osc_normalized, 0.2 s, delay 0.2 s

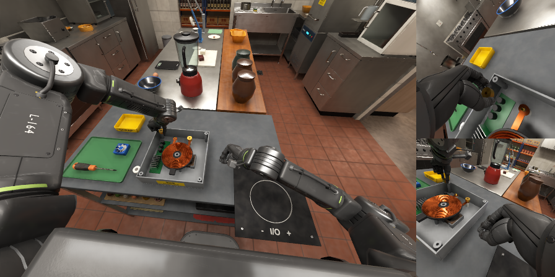R 399 -23 152, -6 44 -90, 99 16 1, 0, tips 13 36 102, 20 42 105, 4 41 105, -8 35 51, -18 34 46. L 556 280 113, -1 0 -100, -41 -91 0, 17, tips 13 -25 104, 20 -53 105, 5 -55 105, -9 -36 47, -18 -35 43. Base. Head 6 52. Camera 129 7 624, 62 6 -78, 10 -99 0

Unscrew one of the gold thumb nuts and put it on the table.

[-0.001, 0.003, 0.000, 0.000, 0.000, 0.000, 1.00, 0.000, 0.000, 0.000, 0.000, 0.000, 0.000, 0.000, 0.000, 0.000, 0.000, 0.000, 0.000, 0.000, 0.000, 0.000, -0.028, 0.130, -0.001, 0.000, -0.004, -0.380, 0.95, 0.000, 0.000, 0.000, 0.000, 0.000, 0.000, 0.000, 0.000, 0.000, 0.000, 0.000, 0.000, 0.000, 0.000, 0.000, 0.000, 0.000, 0.000, 0.000, 0.000]
